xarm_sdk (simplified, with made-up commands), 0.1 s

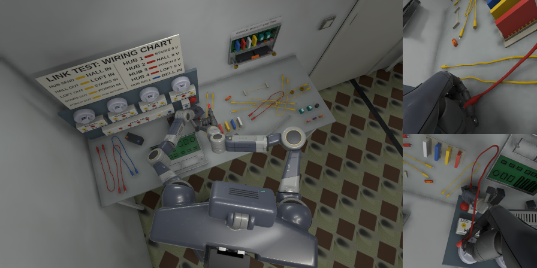R 534 161 338, 97 26 0, -7 24 -97, 0, tips 15 37 124, 16 54 126, 6 45 64, -10 42 57, -21 41 52. L 648 258 -4, 11 13 -99, -75 66 0, 0, tips 18 -35 105, 19 -57 106, 7 -44 72, -10 -40 64, -21 -39 58. Base. Camera -10 81 1474, 35 8 -93, 16 -99 -3
right.set_servo_cartesian([534.1, 161.4, 337.6, -90.3, 14.6, -75.1])
right.set_gripper_position(0)
right.move_thumb(15.0, 37.0, 124.4)
right.move_index(16.2, 53.7, 125.9)
right.move_middle(6.2, 44.8, 63.9)
right.move_ring(-9.6, 42.2, 57.5)
right.move_little(-21.5, 40.9, 52.1)
left.set_servo_cartesian([647.9, 257.8, -3.9, 179.9, 9.8, -131.0])
left.set_gripper_position(0)
left.move_thumb(18.1, -35.3, 104.6)
left.move_index(19.0, -57.0, 106.5)
left.move_middle(6.5, -43.6, 72.0)
left.move_ring(-9.8, -40.1, 63.8)
left.move_little(-21.5, -39.1, 57.6)
base.move(0.0, 0.0, 0.0)

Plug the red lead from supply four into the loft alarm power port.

right.set_servo_cartesian([534.0, 161.5, 337.8, -90.3, 14.6, -75.1])
right.move_thumb(15.7, 44.3, 122.1)
right.move_index(17.2, 44.9, 122.9)
right.move_middle(6.1, 45.0, 64.4)
right.move_ring(-9.7, 42.3, 57.3)
right.move_little(-21.2, 40.9, 52.0)
left.set_servo_cartesian([647.3, 258.9, -0.2, 179.8, 9.8, -131.1])
left.move_thumb(19.1, -46.3, 99.7)
left.move_index(21.0, -46.0, 101.5)
left.move_middle(6.5, -43.6, 68.9)
left.move_ring(-9.8, -40.1, 60.8)
left.move_little(-20.5, -40.1, 54.6)
base.move(0.2, 0.1, 0.0)
